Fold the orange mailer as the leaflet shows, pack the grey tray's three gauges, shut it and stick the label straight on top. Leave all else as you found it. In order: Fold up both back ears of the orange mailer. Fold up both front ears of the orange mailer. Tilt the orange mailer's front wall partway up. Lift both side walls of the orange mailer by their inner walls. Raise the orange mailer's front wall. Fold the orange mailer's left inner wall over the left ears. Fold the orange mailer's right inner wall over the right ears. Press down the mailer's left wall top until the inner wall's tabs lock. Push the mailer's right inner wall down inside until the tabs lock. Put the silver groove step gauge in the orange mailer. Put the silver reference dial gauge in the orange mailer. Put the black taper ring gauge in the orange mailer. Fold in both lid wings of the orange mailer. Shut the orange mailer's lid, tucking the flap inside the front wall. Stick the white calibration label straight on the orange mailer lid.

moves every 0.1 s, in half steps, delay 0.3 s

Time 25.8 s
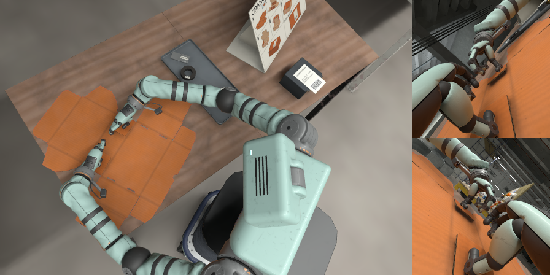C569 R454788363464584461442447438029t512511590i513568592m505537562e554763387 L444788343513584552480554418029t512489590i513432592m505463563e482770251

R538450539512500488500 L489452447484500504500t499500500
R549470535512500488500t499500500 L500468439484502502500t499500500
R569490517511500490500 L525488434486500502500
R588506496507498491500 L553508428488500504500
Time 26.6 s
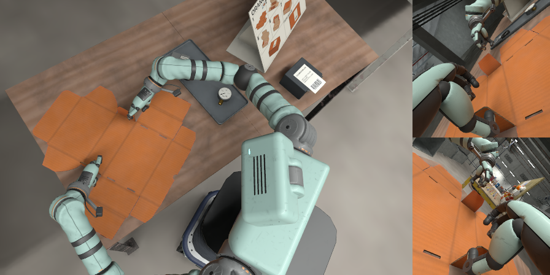C569 R475774373476593474436465432030t513510591i513568592m505537562e569751405 L447774321507593535479536409029t513490591i513432592m505463563e476763230

R599518484507498491500 L567518428488502500500e535504431
R597518486507498491500 L566518426488502500500
R599516484505500491500 L568518426490502501500
R591516485505500493500 L563516433490502501500
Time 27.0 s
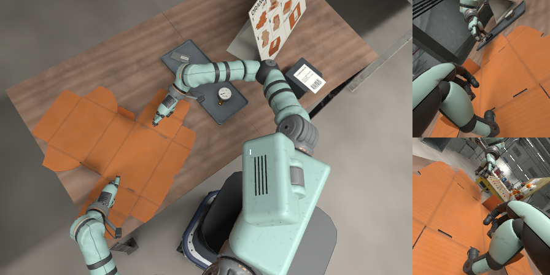C569 R496778370480596480434472430030t513510591i513568592m505537562e587750411 L461778304506596528478528407029t513490591i513432592m505463563e482765212

R557510490503498495500 L541510458
R520502497
L500500498
hold
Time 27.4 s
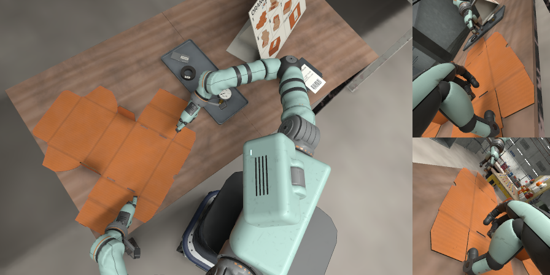C569 R516782368485598485433479429030t513510591i513568592m505537562e605745413 L475782289504598521477521405029t513490591i513432592m505463563e491764196

R502502498 L502502500
R500528500500498500500 L510528503
R498554502500496500500 L515554504e528540512
R496552501 L511552507
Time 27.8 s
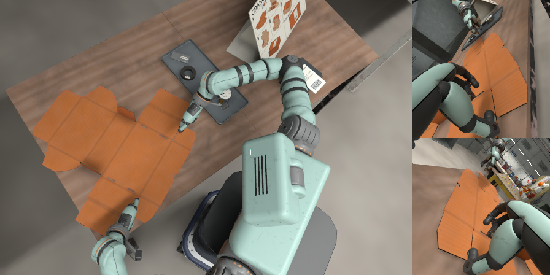C569 R517783368486598485433479428030t513510591i513568592m505537562e607744413 L475783289505598520477521405029t513490591i513432592m505463563e492763194

R497536496 L507536507
R494518487 L508518513
R491502477500500502500 L511502519502498500500
R494492483489500510500 L508490515516500496500
